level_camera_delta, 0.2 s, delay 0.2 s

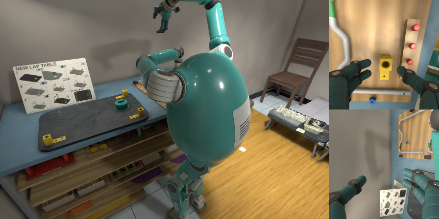R -43 125 1109, -41 62 67, 33 79 -52, 69, tips 0 -44 145, 12 43 147, -12 43 147. L 89 530 1141, 1 100 0, 56 -1 -83, 49, tips 0 34 145, 12 -33 147, -12 -33 147. Base. Camera 1466, -1 54 84, 100 1 0

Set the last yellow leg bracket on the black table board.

R500500500500500500501t500500500i500500500m500500500 L499515496501500500490t500495500i500505500m500505500 B500500500
